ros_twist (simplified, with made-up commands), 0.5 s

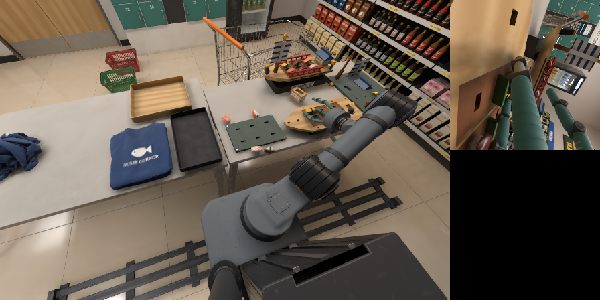R 509 -528 80, 93 -2 -38, 21 86 46, 82. Base. Camera 6 148 728, 50 -16 -85, -30 -95 0

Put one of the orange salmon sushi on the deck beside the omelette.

twist: {linear: {x: -0.099, y: 0.034, z: 0.057}, angular: {x: -0.13, y: 0.08, z: 0.20}}
gripper: {position: 0.060}
cmd_vel: {linear: {x: 0.000, y: 0.000}, angular: {z: 0.000}}
